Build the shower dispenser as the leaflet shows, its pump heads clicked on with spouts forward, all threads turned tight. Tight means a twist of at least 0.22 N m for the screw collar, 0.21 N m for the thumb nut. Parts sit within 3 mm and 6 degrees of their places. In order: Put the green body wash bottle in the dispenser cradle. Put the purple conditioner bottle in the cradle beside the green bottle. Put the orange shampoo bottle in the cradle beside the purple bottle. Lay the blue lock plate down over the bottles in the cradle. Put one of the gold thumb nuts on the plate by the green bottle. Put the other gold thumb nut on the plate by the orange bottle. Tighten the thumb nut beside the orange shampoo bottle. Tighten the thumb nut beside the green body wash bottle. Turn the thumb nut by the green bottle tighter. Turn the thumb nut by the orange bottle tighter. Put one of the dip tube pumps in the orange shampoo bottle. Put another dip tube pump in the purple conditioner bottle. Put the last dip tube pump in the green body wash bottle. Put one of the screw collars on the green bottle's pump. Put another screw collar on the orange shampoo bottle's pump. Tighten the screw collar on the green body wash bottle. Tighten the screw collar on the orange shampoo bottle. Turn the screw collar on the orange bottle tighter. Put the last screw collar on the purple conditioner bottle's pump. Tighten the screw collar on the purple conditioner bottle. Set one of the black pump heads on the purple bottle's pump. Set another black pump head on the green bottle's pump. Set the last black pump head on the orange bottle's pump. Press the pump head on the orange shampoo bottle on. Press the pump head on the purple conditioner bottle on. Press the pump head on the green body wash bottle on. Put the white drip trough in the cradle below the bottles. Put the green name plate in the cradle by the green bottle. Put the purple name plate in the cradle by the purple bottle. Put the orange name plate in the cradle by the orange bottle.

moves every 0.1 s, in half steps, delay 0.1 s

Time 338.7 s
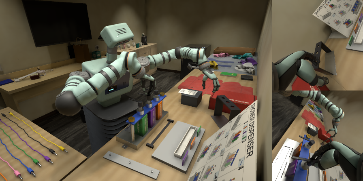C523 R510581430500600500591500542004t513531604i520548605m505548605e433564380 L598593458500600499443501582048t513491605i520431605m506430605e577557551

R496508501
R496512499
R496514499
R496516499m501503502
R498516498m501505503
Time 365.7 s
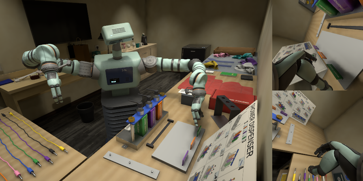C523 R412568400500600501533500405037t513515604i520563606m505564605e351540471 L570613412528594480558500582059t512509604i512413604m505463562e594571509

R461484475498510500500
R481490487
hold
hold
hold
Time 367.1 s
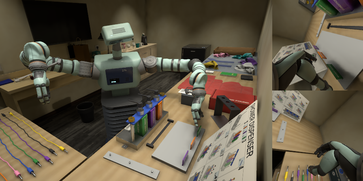C523 R406566395500600500527500404037t513515604i520563606m505564605e351540471 L570613412528594480558500582059t512509604i512413604m505463562e594571509

L503498504
hold
hold
L500496502
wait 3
L499520504
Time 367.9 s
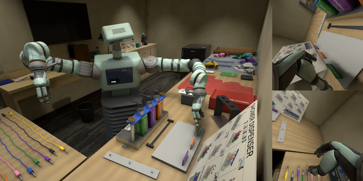C523 R406566395500600500527500404037t513515604i520563606m505564605e351540471 L570613412527594480558501582059t512509604i512413604m505463562e594571509

L499540504500502500500
L500546502
L500542502
L500530502500500498500
L498516502
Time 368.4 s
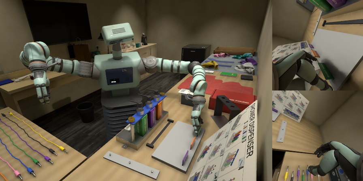C523 R406566394500600500527500404037t513515604i520563606m505564605e351540471 L570624412527594480559501581059t512509604i512413604m505463562e594576509

L498506502
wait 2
Lt500494501i500503501
L498494502502498500500t500489501i500508501
Lt500486501i500512501
L500496502500500500500t500489500i500511500
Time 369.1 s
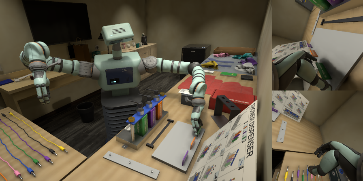C523 R406566395500600500527500404037t513515604i520563606m505564605e351540471 L570625412528594480558500581052t513504605i512416605m505463562e594577509

Lt500492500i500510500
Lt500498500i500502500
Lt500493500i501507500m500500498
Lt500486499i501512500m500500497
Lt501485499i501513500
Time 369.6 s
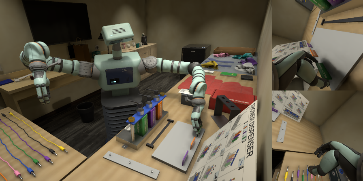C523 R406566395500600500527500404037t513515604i520563606m505564605e351540471 L571625412528594480558500581038t513495605i512426606m505463562e594577509

Lt501484499i501515499m500500497
Li501516499
Lm500500497
hold
hold
Lm500500498
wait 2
L498482502i501515499m500500498
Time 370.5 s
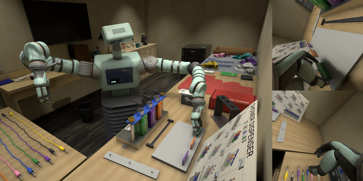C523 R406566395500600500527500404037t513515604i520563606m505564605e351540471 L571625412528594480558500581036t513494605i513427605m505463555e594577509

L498462502
L498440502
L500428502
L500450502
hold
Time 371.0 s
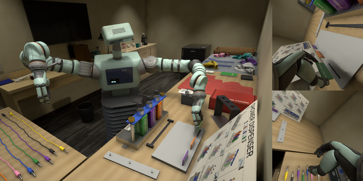C523 R406566395500600500527500404037t513515604i520563606m505564605e351540471 L571614412528594480558500581036t513494605i513427605m505463553e594572509

hold
hold
L498496502
hold
Le497486493
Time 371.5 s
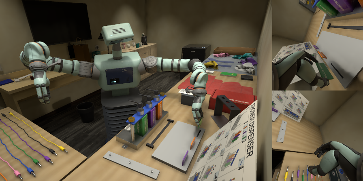C523 R406566395500600500527500404037t513515604i520563606m505564605e351540471 L570612412528594480558500581036t513494605i513427605m505463553e594571509

Le497468494
L500496502t500486499i501514500m500499499e497464494
Le494462491
Le492460491
Le492464491
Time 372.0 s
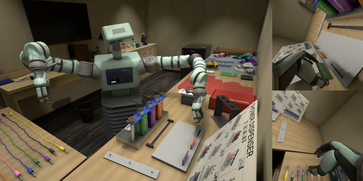C523 R406566394500600500527500404037t513515604i520563606m505564605e351540471 L570612412528594480558500581037t513494605i513426606m505462552e593563509

Le492468489
hold
hold
hold
hold
L498474502
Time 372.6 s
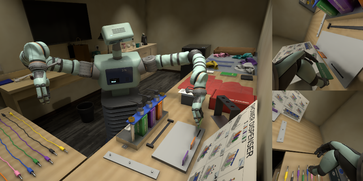C523 R406566394500600500527500404037t513515604i520563606m505564605e351540471 L570612412528594480558500582037t513494605i513426606m505462552e592556508

L498448502
L498424502
L498404502
L494396503e489464498
L485394505e488468492
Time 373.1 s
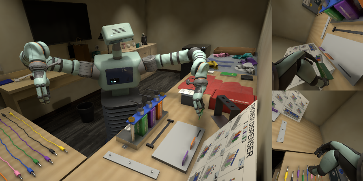C523 R406566395500600500527500404037t513515604i520563606m505564605e351540471 L570597412528594480558500581037t513494605i513426606m505462552e592552510

L469400508498500498500e488472490
L455408508497500496500
L439420511497500494500
L426434516495500493500
L415450516495500493500
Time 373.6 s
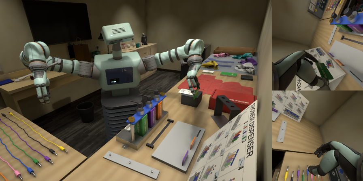C523 R406566395500600500527500404037t513515604i520563606m505564605e351540471 L560571414530593479558500581037t513494605i513426606m505462552e588543508

L408462517495500493500t502486499i501514499
L404472518494500491500
L402480518492500491500e469470467
L402486520493500493500e463468464
L402492520495500493500
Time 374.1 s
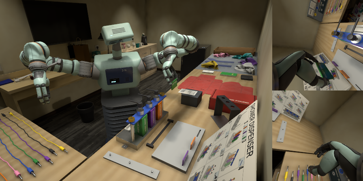C523 R405566394500600500527500404037t513515604i520563606m505564605e351540471 L535562418538589473558500582037t514494605i513427605m505462552e582535502

L402498518495500493500
L402502518495500493500
L404506520494500491500
L406510520494500491500
L408516519493500493500
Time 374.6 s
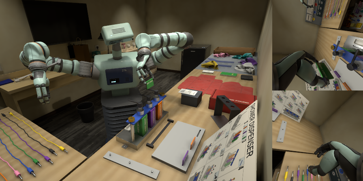C523 R405566394500600500527500404037t513515604i520563606m505564605e351540471 L508562423545583469557500582037t514494605i513427605m505462552e567527490

L412524519495502495500
L420534517495502495500
L430544515495500495500
L441558513495500495500t500486499
L455568510
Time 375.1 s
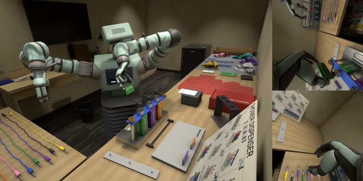C523 R405566394500600500527500404037t513515604i520563606m505564605e351540471 L483572427551578464557500582037t514494605i513427605m505462552e543522477

L473574509498502498500
L489578506
L497580505500500500500
L500580502
L504578501
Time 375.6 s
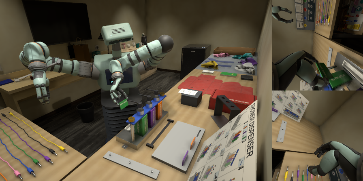C523 R405566394500600500527500404037t513515604i520563606m505564605e351540471 L477595428553576463558500582037t514494605i513427605m505462552e536532469

L508572499
L515560493
L524548487
L530536484
L530526484e524522498
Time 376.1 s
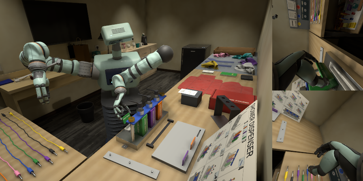C523 R405566394500600500527500404037t513515604i520563606m505564605e351540471 L480611426552577463558500582037t514494605i513427605m505462552e537541465

L528520485
L524516487t499486499
L515508493
hold
L500496502
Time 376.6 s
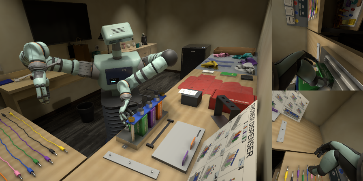C523 R405566395500600500527500404037t513515604i520563606m505564605e351540471 L486617422552577463558500582037t513494605i513427605m505462552e542546464

hold
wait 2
L503496504
L505496503
hold
hold
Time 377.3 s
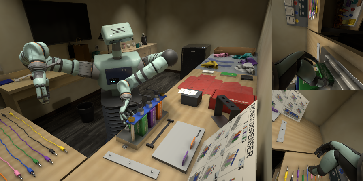C523 R405566394500600500527500404037t513515604i520563606m505564605e351540471 L487617422552577463558500582037t512494605i513426605m505462552e542546465

hold
L502504502497498496500
L502510502497496493500
L503510504497496494500
L504508501
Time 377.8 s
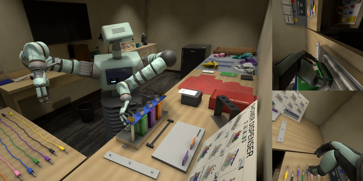C523 R405566394500600500527500404037t513515604i520563606m505564605e351540471 L487619422556574463556500583037t512494605i513426605m505462552e540546464

L502504500
L502502500
L503500504
L505500505
L505500503t502486499
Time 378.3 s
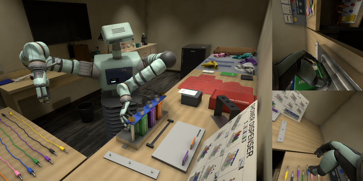C523 R405566395500600500527500404037t513515604i520563606m505564605e351540471 L487620422556574462556500583037t512494605i513426605m505462552e540548463

L504500501
L506502499
L507504497
L509504496
L509502496
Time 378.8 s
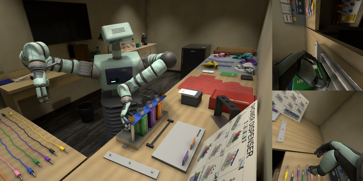C523 R405566394500600500527500404037t513515604i520563606m505564605e351540471 L489621421556574463556500583037t513494605i513426605m505462552e540549463

L509502496
L507502497
hold
L501500504
hold
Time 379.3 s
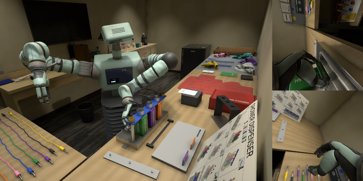C523 R405566394500600500527500404037t513515604i520563606m505564605e351540471 L490623420556574463556500583037t513494605i513426605m505462552e542550463

hold
hold
Lt501493500i500507500
Lt501500500i500501500
Lt500501500i500499500
Lt500502500i500499500
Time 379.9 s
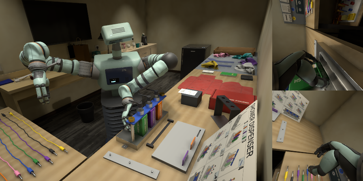C523 R405566394500600500527500404037t513515604i520563606m505564605e351540471 L490623420556574462556500583039t513495605i513425605m505462552e542550463

Lt500502500i500498500
Lt500503500i500497500
Lt500503500i500497500
Lm500501504
Lt500502500m500502506
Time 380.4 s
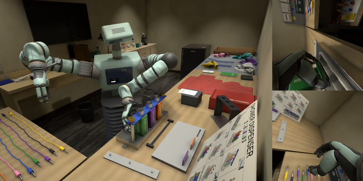C523 R405566394500600500527500404037t513515604i520563606m505564605e351540471 L490623420556574463556500583043t513498605i513422605m505462552e542550463

Lm500501507
Lm500500505
Lm500499504
hold
Lm500500502
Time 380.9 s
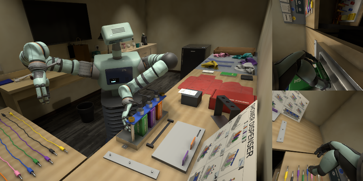C523 R405566394500600500527500404037t513515604i520563606m505564605e351540471 L490623420556574463556500583045t513500605i513421605m505463560e542550463

hold
hold
hold
hold
L500494502
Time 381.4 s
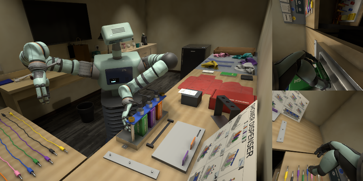C523 R405566394500600500527500404037t513515604i520563606m505564605e351540471 L490623420556574463556500583045t513500605i513421605m505464562e542550463

L500490502
L500486502
L499478504
L497472507
L493472507
